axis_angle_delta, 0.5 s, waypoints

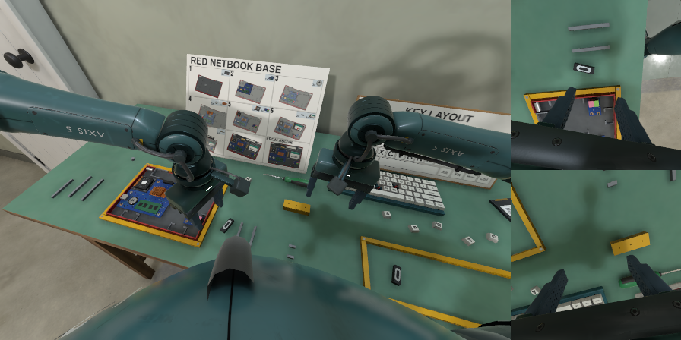R 359 -205 910, 0 1 -100, 43 90 1, 87. L 343 77 910, 0 1 -100, -78 63 1, 57. Base. Head -5 48. Camera 108 -7 1301, 67 -6 -74, -9 -100 0

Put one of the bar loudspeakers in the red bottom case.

right position: -0.2 -14.0 0.0; rotation: 0.00 0.01 -1.00 41.5
left position: 0.1 -3.0 -3.0; rotation: -0.40 -0.90 0.17 0.4
base: 0.0 0.0 0.0
head: 0.6 -0.2
